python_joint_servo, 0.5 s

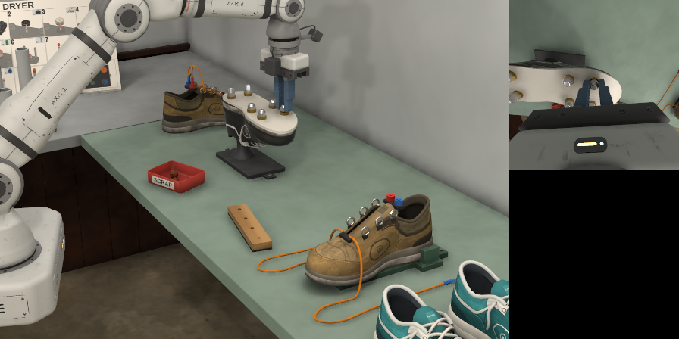R joints -22 40 59 0 80 169, 672 249 179, 0 0 -100, 54 -84 0, 16. Torso joints 339. Camera 371 -1527 777, 12 91 -39, 99 -14 -1
arm.servo_j([-0.387, 0.706, 1.036, -0.001, 1.395, 2.955])
arm.gripper.move(0.016)
torso.move(0.339)

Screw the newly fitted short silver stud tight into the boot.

arm.servo_j([-0.386, 0.705, 1.040, 0.001, 1.393, 2.496])
arm.gripper.move(0.031)
